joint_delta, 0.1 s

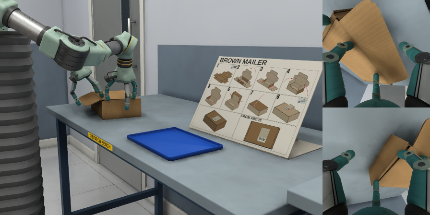R joints 53 24 -57 82 100 -107 -12, 535 -97 885, -2 27 -96, -4 96 27, 108, tips 0 -62 147, 54 31 146, -54 31 146. L joints 54 21 -84 120 78 -127 138, 427 48 886, 40 3 -92, -92 -4 -40, 116, tips 0 66 147, 57 -32 147, -57 -33 146. Torso joints 456. Base. Camera 263 -1420 1125, 31 93 -20, 95 -32 0

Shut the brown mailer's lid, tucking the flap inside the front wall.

R495495492497480501502498t500500499i498494502m497500500 L522499536443566541433499t500500500i500500500m500500500 B500500500
